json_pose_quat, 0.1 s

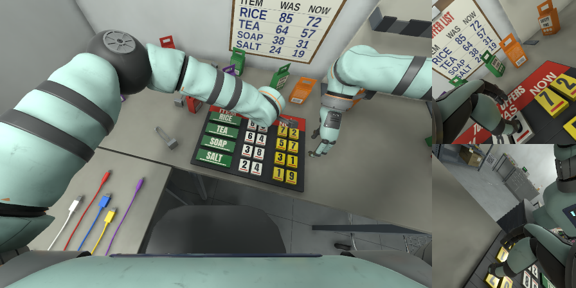R 351 -286 78, 0 0 -100, -97 26 0, 43, tips 13 12 105, 17 67 105, 4 67 106. L 475 -171 35, 1 -14 -99, -97 25 -5, 43, tips 13 -11 104, 18 -67 106, 4 -67 105. Base. Head 0 54. Camera 139 -1 501, 45 0 -89, 0 -100 0
{"right": {"position": [0.351, -0.286, 0.078], "rotation": [0.003, -0.609, 0.793, 0.001], "gripper": 0.043, "thumb": [0.013, 0.012, 0.105], "index": [0.017, 0.067, 0.105], "middle": [0.004, 0.067, 0.106]}, "left": {"position": [0.475, -0.171, 0.035], "rotation": [0.038, 0.610, -0.789, 0.058], "gripper": 0.043, "thumb": [0.013, -0.011, 0.104], "index": [0.018, -0.067, 0.106], "middle": [0.004, -0.067, 0.105]}, "base": [0.000, 0.000, 0.000], "head": [-0.001, 0.950]}

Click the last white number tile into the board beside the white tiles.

{"right": {"position": [0.352, -0.287, 0.077], "gripper": 0.047, "thumb": [0.013, 0.009, 0.105], "index": [0.017, 0.070, 0.105], "middle": [0.004, 0.069, 0.106]}, "left": {"position": [0.476, -0.171, 0.024], "rotation": [0.032, 0.610, -0.789, 0.064], "gripper": 0.046, "thumb": [0.012, -0.008, 0.105], "index": [0.018, -0.070, 0.106], "middle": [0.004, -0.070, 0.105]}}
